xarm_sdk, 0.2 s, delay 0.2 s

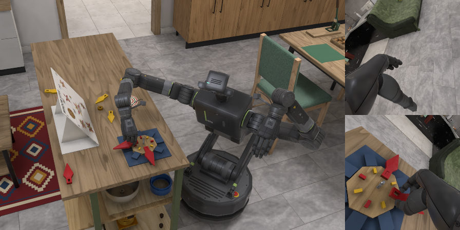R 552 -281 835, 0 0 -100, 57 82 0, 9, tips 16 29 124, 16 61 126, 7 45 63, -10 43 56, -22 41 51. L 459 327 1083, 0 0 -100, -100 0 0, 96, tips 15 12 123, 21 -106 124, 4 -106 125, -13 -107 122, -28 -104 102. Base. Camera 1586 548 2103, -67 -39 -63, -54 84 5
right.set_servo_cartesian([551.8, -281.4, 834.9, 180.0, 0.1, 145.1])
right.set_gripper_position(83)
right.move_thumb(15.9, 28.7, 124.2)
right.move_index(15.6, 60.8, 125.5)
right.move_middle(6.8, 45.3, 62.7)
right.move_ring(-10.0, 42.6, 55.6)
right.move_little(-21.6, 41.4, 50.9)
left.set_servo_cartesian([459.5, 327.0, 1082.7, 179.9, 0.0, -90.0])
left.set_gripper_position(850)
left.move_thumb(15.0, 12.1, 123.0)
left.move_index(21.1, -105.7, 124.2)
left.move_middle(4.0, -106.3, 125.3)
left.move_ring(-12.5, -106.9, 121.6)
left.move_little(-28.1, -104.4, 102.2)
base.move(0.0, 0.0, 0.0)

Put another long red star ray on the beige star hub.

right.set_servo_cartesian([552.7, -280.6, 834.4, 180.0, 0.0, 145.0])
right.set_gripper_position(0)
right.move_thumb(20.5, 64.4, 108.2)
right.move_index(22.1, 28.2, 108.5)
right.move_middle(6.8, 45.3, 62.5)
right.move_ring(-10.4, 42.1, 56.0)
right.move_little(-21.2, 41.4, 50.9)
left.set_servo_cartesian([459.8, 326.7, 1082.5, 179.9, -0.1, -90.0])
left.move_thumb(15.0, 12.0, 123.1)
left.move_middle(4.0, -106.2, 125.3)
